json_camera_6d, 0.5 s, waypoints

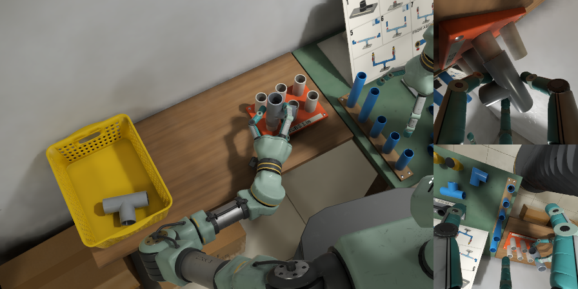R 442 -98 1144, 3 46 89, -96 25 -10, 142, tips 0 -82 147, 71 41 147, -71 41 147. L 159 -83 1308, 18 -87 46, -98 -15 11, 53, tips 0 37 147, 29 -17 147, -27 -16 147. Base. Camera 1223, -3 -46 -89
{"right": {"position": [0.442, -0.098, 1.144], "rotation": [0.264, 0.851, -0.455, -0.964, 0.248, -0.097], "gripper": 0.142, "thumb": [0.000, -0.082, 0.147], "index": [0.071, 0.041, 0.147], "middle": [-0.071, 0.041, 0.147]}, "left": {"position": [0.159, -0.083, 1.308], "rotation": [0.030, 0.476, 0.879, -0.983, -0.145, 0.112], "gripper": 0.053, "thumb": [0.000, 0.037, 0.147], "index": [0.029, -0.017, 0.147], "middle": [-0.027, -0.016, 0.147]}, "base": [0.000, 0.000, 0.000]}

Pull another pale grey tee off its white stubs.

{"right": {"position": [0.443, -0.098, 1.144], "rotation": [0.264, 0.850, -0.455, -0.964, 0.248, -0.097], "gripper": 0.142, "thumb": [0.000, -0.082, 0.147], "index": [0.071, 0.041, 0.147], "middle": [-0.071, 0.041, 0.147]}, "left": {"position": [0.132, -0.092, 1.305], "rotation": [0.251, 0.508, 0.824, -0.951, -0.030, 0.308], "gripper": 0.031, "thumb": [0.000, 0.005, 0.134], "index": [-0.007, 0.004, 0.126], "middle": [0.007, 0.004, 0.125]}, "base": [0.000, 0.000, -0.001]}
